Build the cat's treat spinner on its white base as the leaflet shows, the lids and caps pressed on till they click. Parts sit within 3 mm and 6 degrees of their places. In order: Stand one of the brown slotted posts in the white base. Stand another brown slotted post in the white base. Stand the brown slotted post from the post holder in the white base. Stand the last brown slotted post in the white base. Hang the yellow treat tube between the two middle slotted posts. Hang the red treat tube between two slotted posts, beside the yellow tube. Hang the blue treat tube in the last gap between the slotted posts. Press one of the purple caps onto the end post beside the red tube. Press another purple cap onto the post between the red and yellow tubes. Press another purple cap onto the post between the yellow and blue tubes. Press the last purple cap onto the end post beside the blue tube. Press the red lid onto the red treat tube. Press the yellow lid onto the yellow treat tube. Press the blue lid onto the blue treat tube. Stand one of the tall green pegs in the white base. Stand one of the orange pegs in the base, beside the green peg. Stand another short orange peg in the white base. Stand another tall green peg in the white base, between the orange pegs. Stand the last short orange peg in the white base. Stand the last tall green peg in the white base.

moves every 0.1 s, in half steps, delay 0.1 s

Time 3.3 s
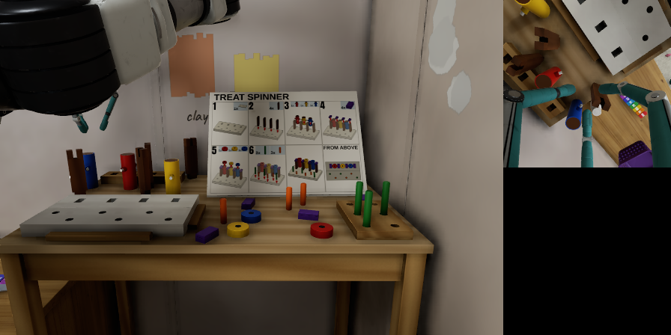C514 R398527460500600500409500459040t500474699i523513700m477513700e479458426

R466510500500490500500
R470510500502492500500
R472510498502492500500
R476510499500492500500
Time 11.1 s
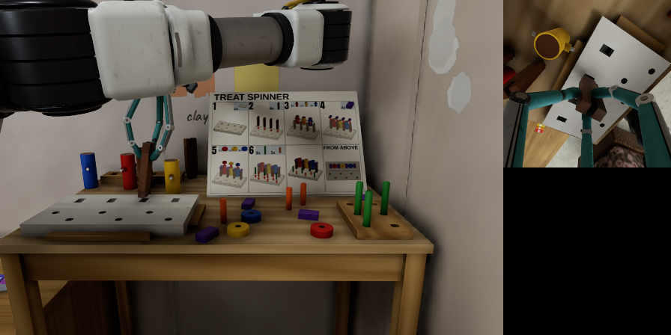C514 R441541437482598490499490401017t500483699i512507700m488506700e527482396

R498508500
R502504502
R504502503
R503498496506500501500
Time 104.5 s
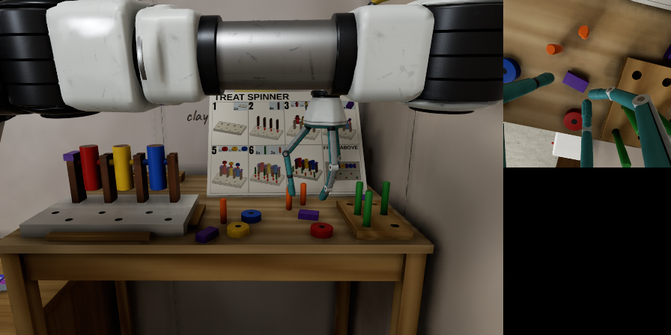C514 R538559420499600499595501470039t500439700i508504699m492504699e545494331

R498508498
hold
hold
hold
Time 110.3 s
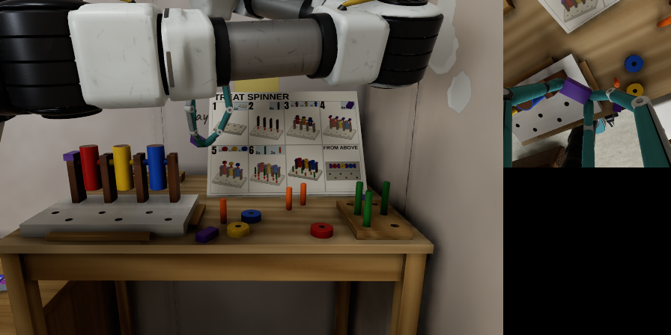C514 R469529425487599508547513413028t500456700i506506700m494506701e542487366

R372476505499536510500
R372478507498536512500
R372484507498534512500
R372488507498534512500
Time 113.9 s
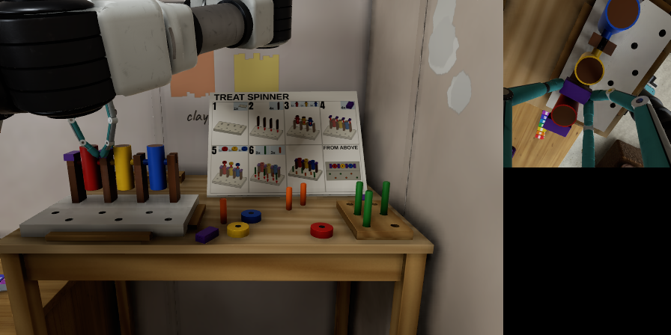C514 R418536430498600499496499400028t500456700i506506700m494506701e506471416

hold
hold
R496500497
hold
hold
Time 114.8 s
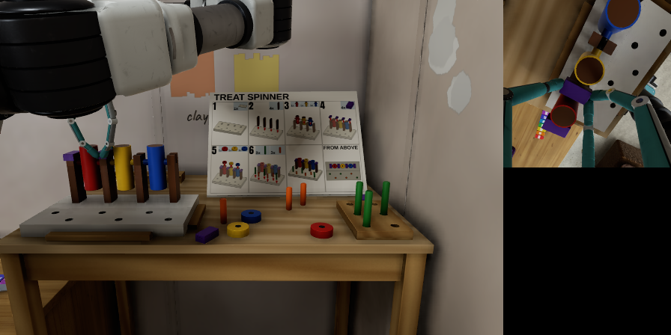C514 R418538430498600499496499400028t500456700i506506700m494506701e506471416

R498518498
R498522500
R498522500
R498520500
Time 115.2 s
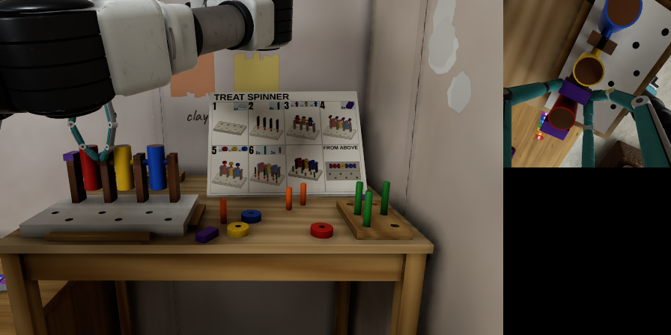C514 R418540430498600500496500400026t500456700i506505700m495505700e506472416

R498510500
R498494498t500515498i500497499m498497499
R498484500t500522497i500496500m497496499
R498484500t500523496i500494499m496494498
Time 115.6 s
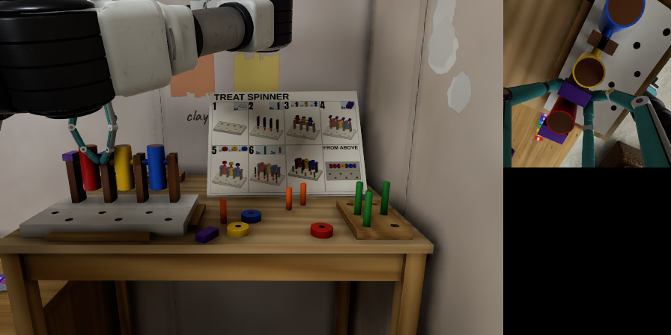C514 R418540430498600500496500400028t500456700i506507700m495507700e506472416

R498486498t500523496i500488499m498488498
Rt500523495i501482497m499482496
Ri499481496m502480496
hold
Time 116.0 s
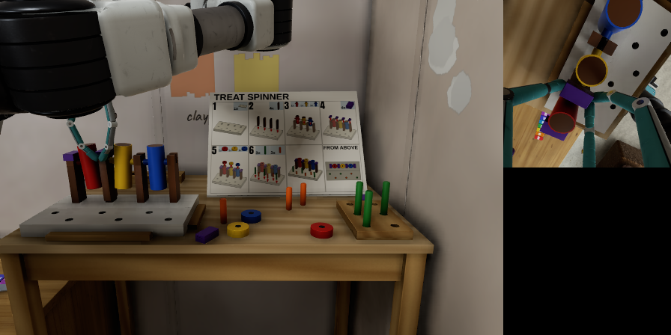C514 R418538430498600499496499400029t500458700i505508700m493508700e506472416

Rt500489500i504496499m499496500
Rt500476500i506494499m498495500
Rt500476500i508493499m497494500
Rt500477498i505498500m498498500
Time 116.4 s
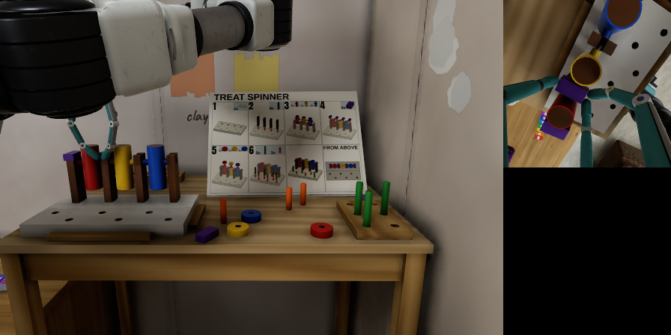C514 R418538430498600499496499400043t500436700i510501699m492502699e506472416

Rt500499500i500502501m500502500
Rt500508500i495506501m502505500
Rt500512501i494506501
Ri497502500m501501500
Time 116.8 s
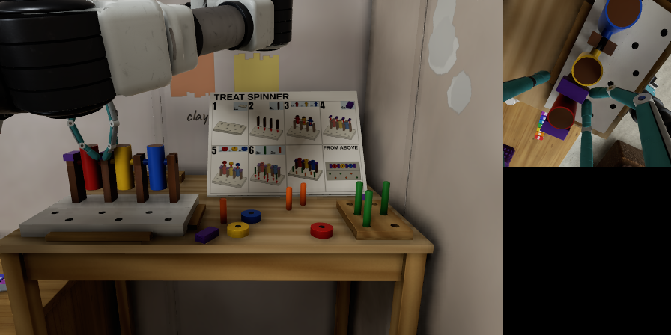C514 R418538430498600499496499400043t500436700i509505700m493505700e506472416

Ri500498500
Rt500501500
hold
hold
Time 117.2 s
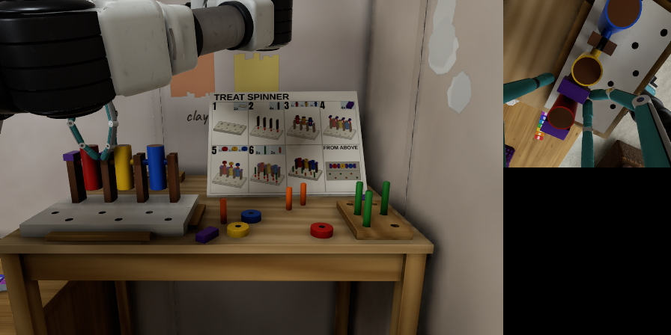C514 R418538430498600499496499400039t500440700i508505700m493505700e506472416

R497498494
R497494492
R497478492
R499460494500502500500e506480489
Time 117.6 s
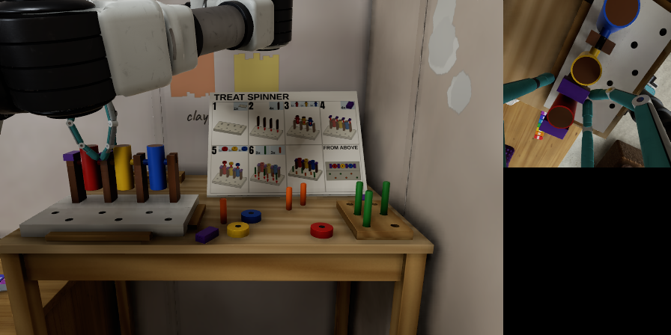C514 R418537429498600499496499400039t500440700i508504700m493505700e506471416

R510440489500508500500e511470479
R525430481500512500500e527470467
R553438463500516500500e551480446
R580460444500520498500
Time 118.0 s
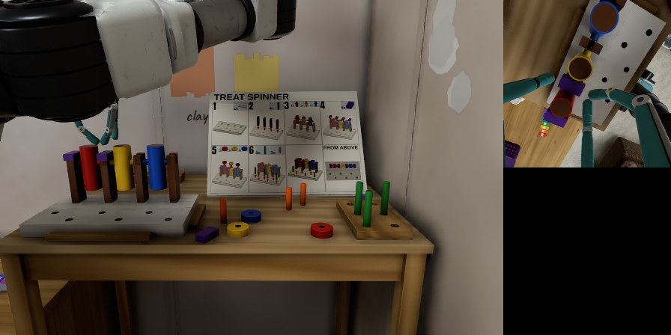C514 R421527427498600499491499400039t500440700i508504700m493505700e508467413

R598490432498522498500
R604514429498522498500
R602532431498522498500
R600544430498522498500
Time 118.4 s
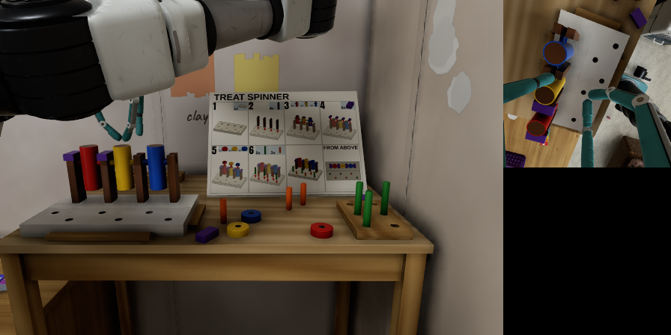C514 R438526416498600500478499403039t500440700i508504700m493505700e522468399

R595552434498522498500
R593560436500522498500
R589568437500522498500
R587572439500522498500
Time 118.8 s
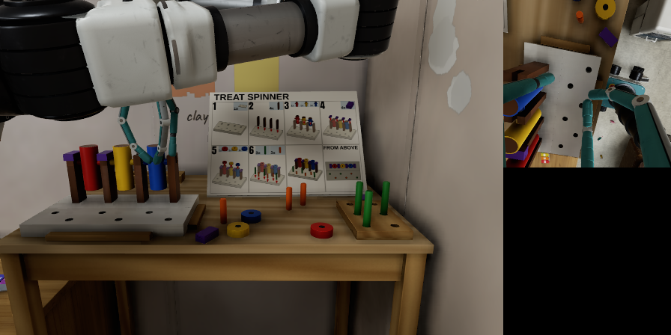C514 R456536404498600500464500407039t500440700i508504700m493505700e537478378

R580576444498520498500
R571578451501520496500
R554576461501518496500
R538570471500514498500
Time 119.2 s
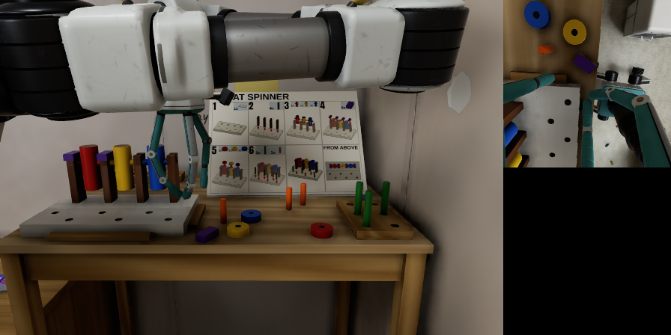C514 R472552394499600500451500413039t500440700i508504700m493505700e546491346

R522556483500510498500
R511542493
R502524498500504498500
hold
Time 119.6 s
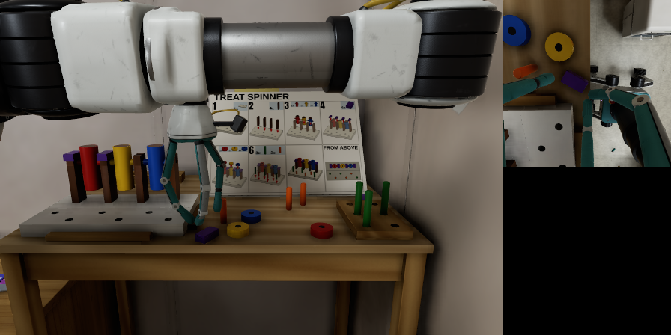C514 R475561392500600500448500415039t500440700i508504700m493505700e546493339

hold
hold
R498512498500502500500
R498526498500504500500
R498534498
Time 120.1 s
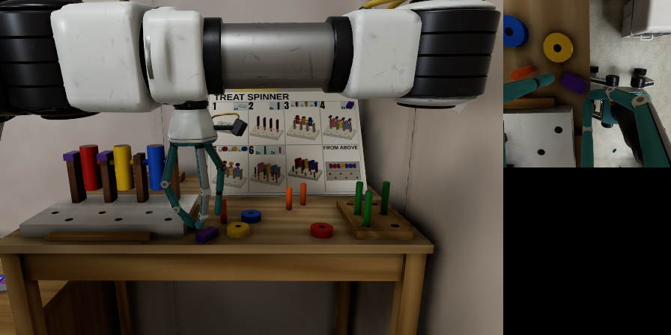C514 R475563392500600500446500416039t500440700i508504700m493505700e546494339

R496532499
R496526499
R498516500
R500508502
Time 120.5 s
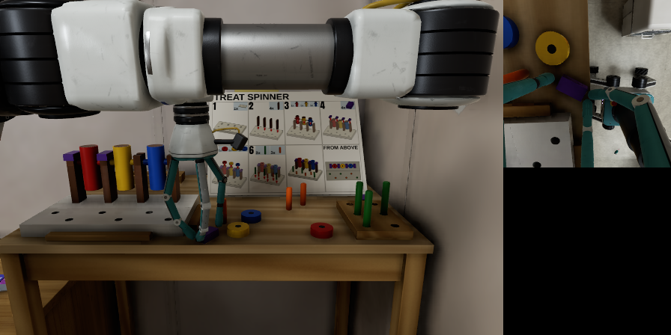C514 R475569392500600500445500416039t500440700i508504700m493505700e546494339

R500502502
hold
R498498500
hold
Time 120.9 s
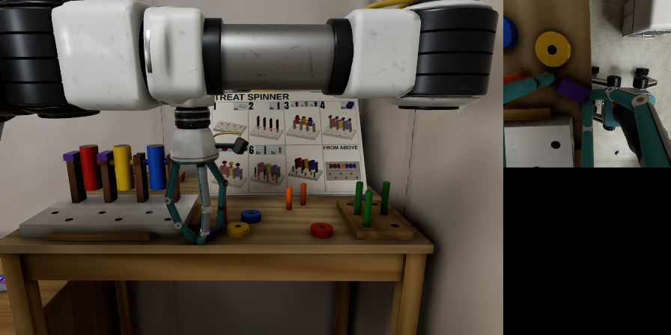C514 R476570393500600500445500416039t500440700i508504700m493505700e546494339

hold
Rt500522500i498499500m502498500
hold
Rt500520500m501499500
Rt500520498i498497499m501497499
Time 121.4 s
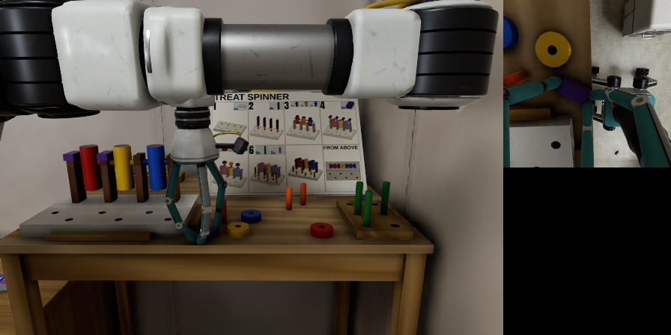C514 R476570393500600500445500416030t500453700i507505700m494505700e546494339

Rt500524497i497493498m502493499
Rt500523496i497489497m503489498
Rt500523496i497483495m504483496
Rt500523496i496479494m505479494
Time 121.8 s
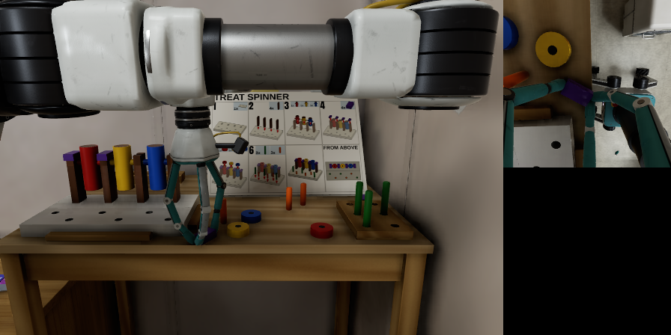C514 R476569393500600500445500416029t500459700i506509701m493509701e546494339

Ri493478493m508477493
hold
hold
hold
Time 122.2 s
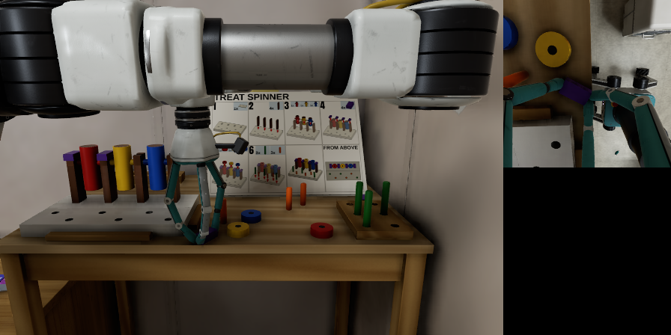C514 R476570393500600500445500416028t500456701i506505700m494505700e546494339

R498490498
R498482498
R496472499500498500500
R494464501502496502500
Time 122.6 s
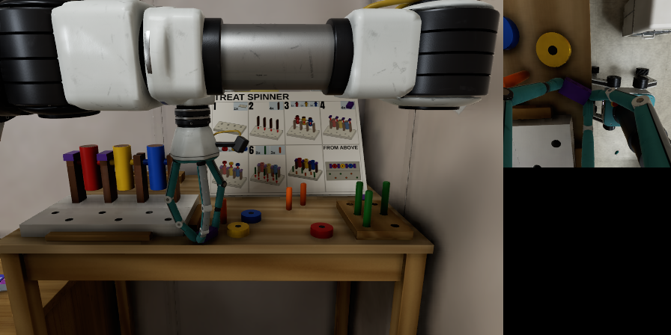C514 R476568392500600500445500416027t500455701i506505700m495505700e546494339

R491456505501492504500
R487450510503490504500
R480444515503486504500
R473440523503484504500
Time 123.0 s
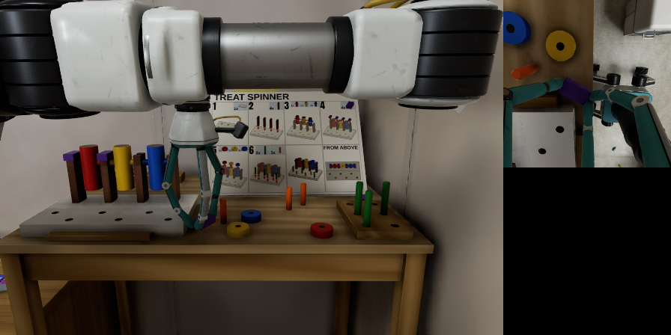C514 R475561393498600501449500414027t500455701i506505700m495505700e546494339

R466434530505482507500
R459432535505482507500
R450428542507480509500
R443428547507478509500
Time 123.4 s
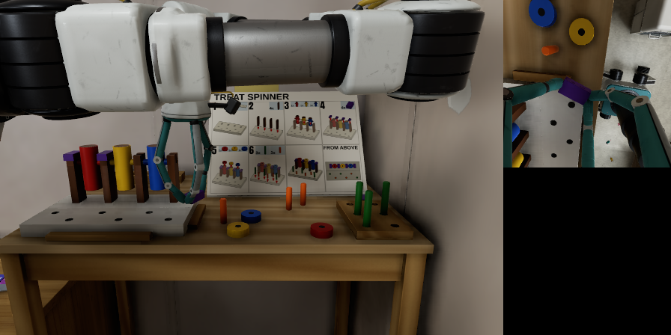C514 R468549400494600504459501409026t500455701i506505699m495505700e545490351

R436426554509474509500
R432426560509474509500
R427428565511474510500
R422434568511474510500
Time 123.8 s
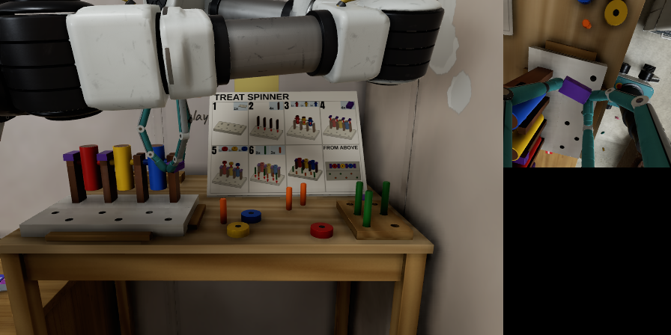C514 R459537409488599507472503404026t500455701i506505699m495505700e543486364

R422444568511474508500
R425458567511476508500
R434484558509478507500
R448506546509482505500
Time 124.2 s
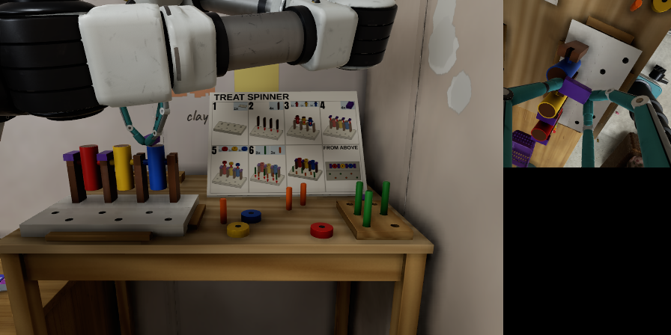C514 R445527422482598511487508401026t500455701i506505699m495505700e536481381

R466524528507488505500
R482528512506492503500
R494520501
hold
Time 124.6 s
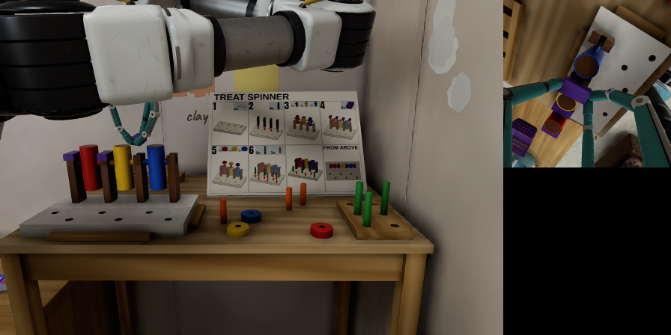C514 R438531428478597513496512401026t500455701i506505699m495505700e533483388

Re511454465
hold
hold
hold
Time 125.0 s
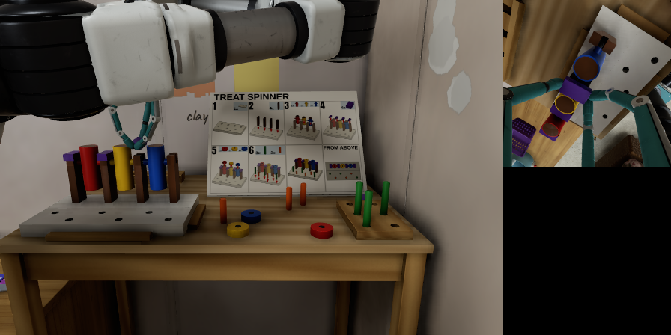C514 R438531428478597513497513401026t500455701i506505699m495505700e534476385

hold
hold
R496498497
R500504498501498506500
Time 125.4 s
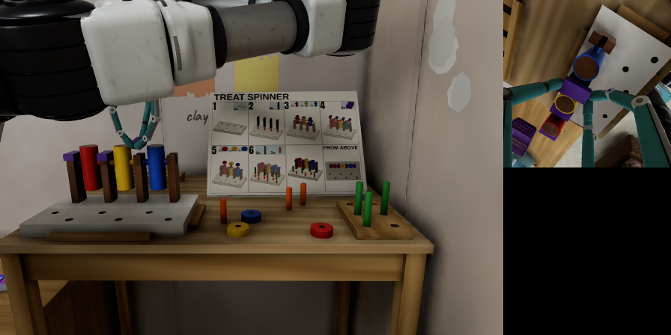C514 R438531428478597513497513401026t500455701i506505699m495505700e534476384

R504514499502496516500
R508518499502496518500
R506518499500498514500
R500514498
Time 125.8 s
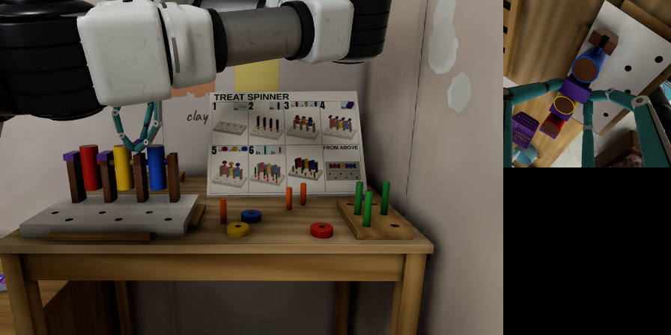C514 R438533428471595513497513401026t500455701i506505699m495505700e537480379

hold
R492502499
R488500502
R487500506
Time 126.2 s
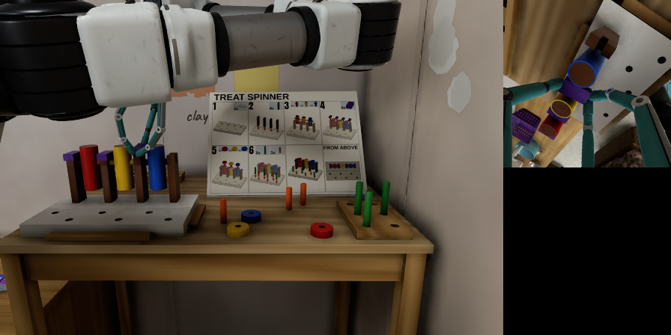C514 R438535428468594513497513401026t500455701i506505699m495505700e538482378

R491498507
R493498507497500496500
R493496505491498489500
R489498507485498478500
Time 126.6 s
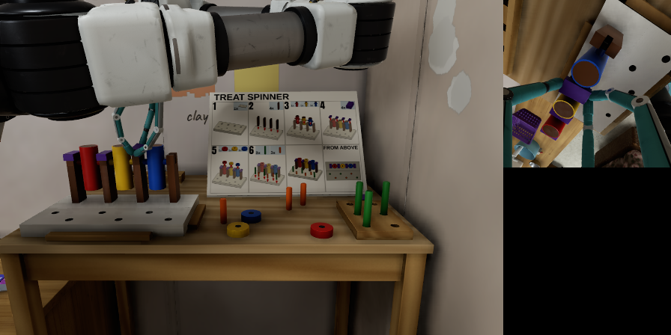C514 R437536430469594512498512401026t500455701i506505699m495505700e536481382

R485498508480500469500
R485498504482500467500
R492500499489500474500
R499500494496500485500
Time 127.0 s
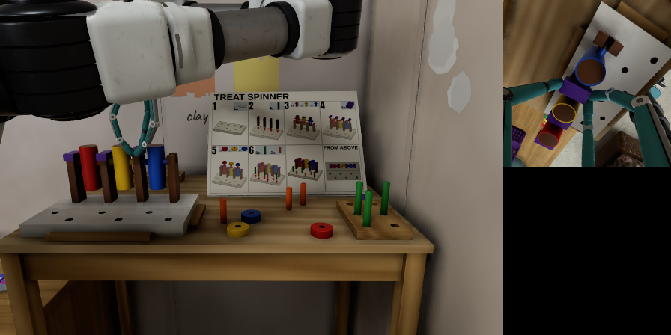C514 R436536430486599501499501400026t500455701i505505699m495505700e526475396

hold
hold
hold
hold
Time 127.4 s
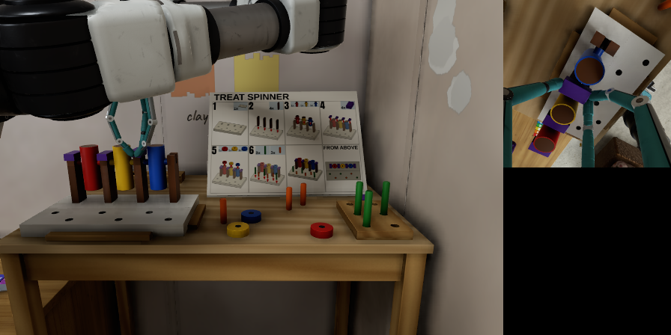C514 R437536430490599500499500400026t500455701i505505699m495505700e526474397

R496504497
R497510496
R499516496
R498518498
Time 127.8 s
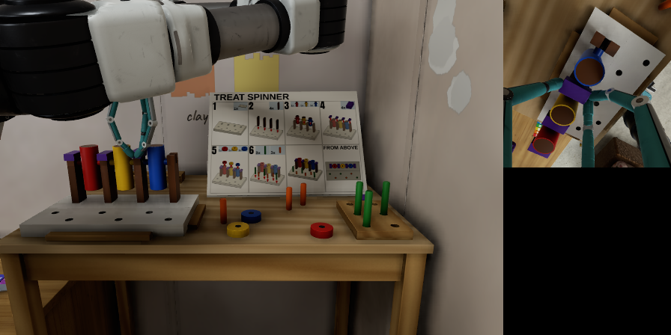C514 R437538430490599500499500400026t500455701i505505699m495505700e526475397

R498518498
R498520500
Rt500513498i501499501m499499500
Rt500522496i502498502m498498500e505502495
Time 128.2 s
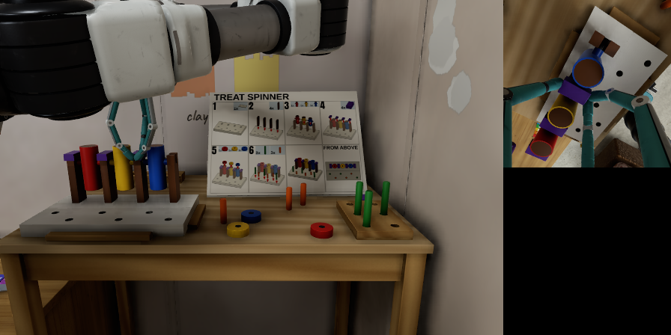C514 R437539429490599501499501400026t500455701i505504698m495504699e526476397

R498504500t500524496i503496502m498496500
R496484497t500523496i502491501m499491499
R497482494t500523496i500484498m500485498
Rt500523496i497479495m502480496
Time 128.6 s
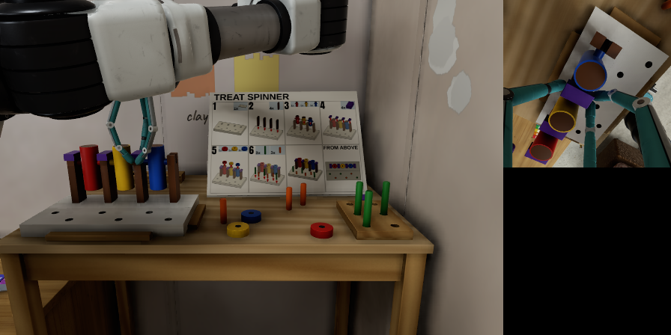C514 R437539430490599500499500400031t500460699i507510702m493510701e526474397

hold
hold
hold
hold
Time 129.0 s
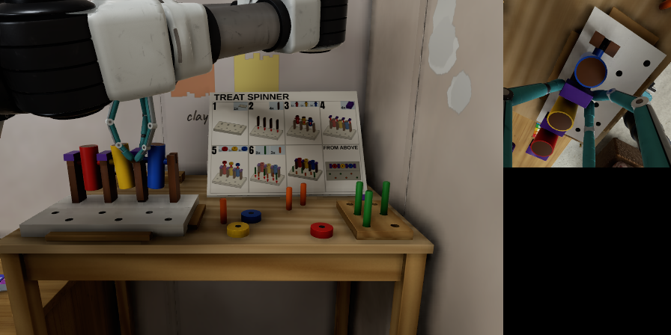C514 R437538429490599500499500400029t500458700i507507702m493507701e526474397

hold
Rt500477500i501494496m498494498
Rt500476500i504493497m498492497
Rt500476499i506495496m497492496
R498496500t500486498i503501499m499500499
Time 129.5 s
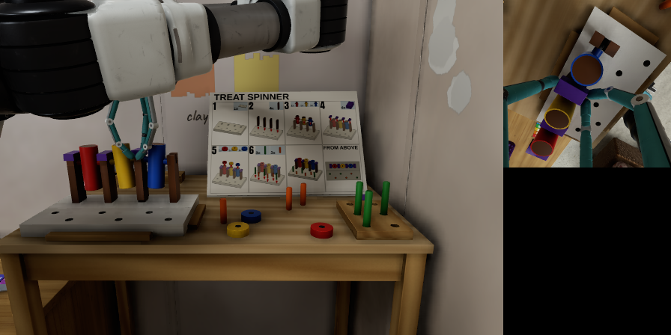C514 R437538429490599500499500400041t500437700i509501698m492500698e526474397

Rt500501500i498503501m500504502
Rt500508500m502509504
Rt500510501i497502502
Rm501501501
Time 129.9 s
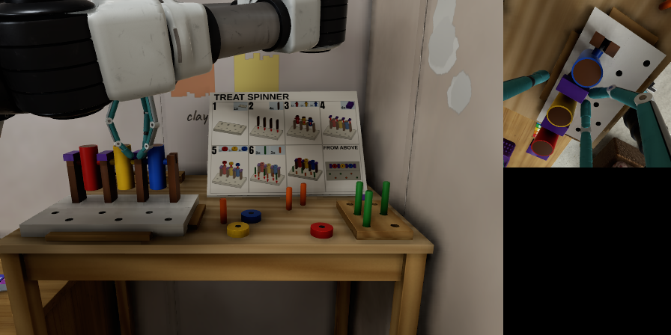C514 R437538430490599500499500400044t500434699i509504699m492504700e526474397

Rm500497499
hold
hold
hold
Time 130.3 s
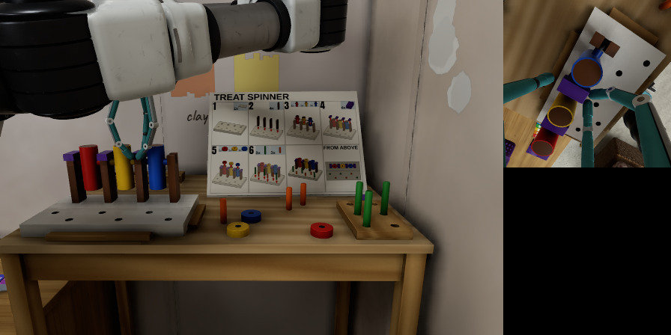C514 R437538430490599500499500400040t500439700i508504700m493505700e526474397

hold
hold
hold
R497498494
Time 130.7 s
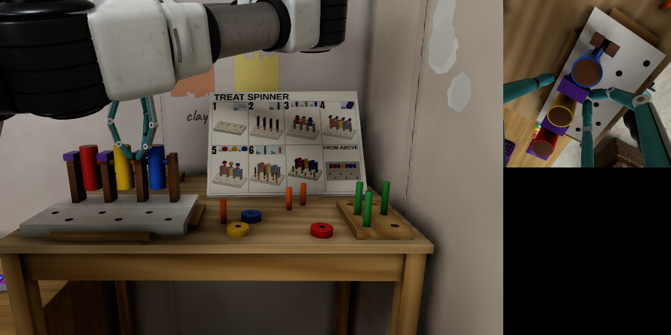C514 R437538430490599500499500400040t500439700i508504700m493505700e526474397

R497492492
R497468492
R497440494
R497420496
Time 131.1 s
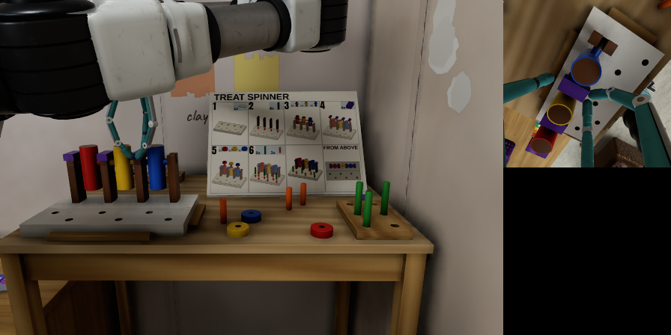C514 R437536429490599500499500400040t500439700i508504700m493505700e526474396

R496420497
R498444498
R498472498
hold
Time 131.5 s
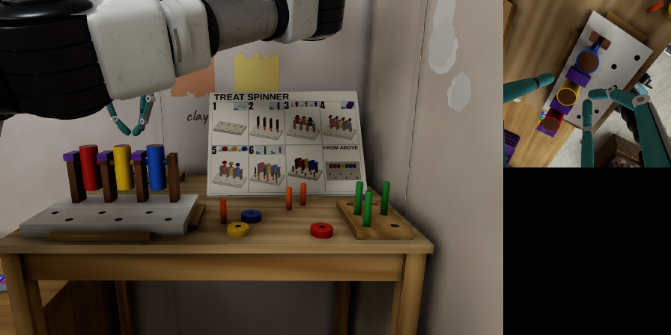C514 R437523428490599500499500400039t500439700i508504700m493505700e524468396

hold
hold
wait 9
R514502500500500498500
R534506502499502496500
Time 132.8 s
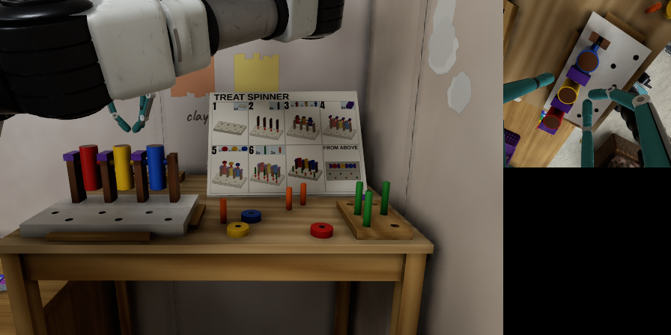C514 R437523429490600500499500400040t500439700i508504700m493505700e525469396

R558512504499502492500
R574516504497504490500e534518456
R592522506498504488500e537520446
R606524508498506486500e540522439
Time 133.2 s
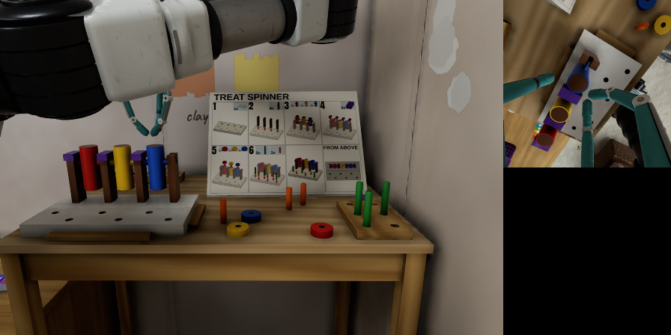C514 R448525429494600499497499400040t500439700i508504700m493505700e528471392

R616526509498506484500
R620528508498506482500
R622528508498504482500
R620528508498504482500
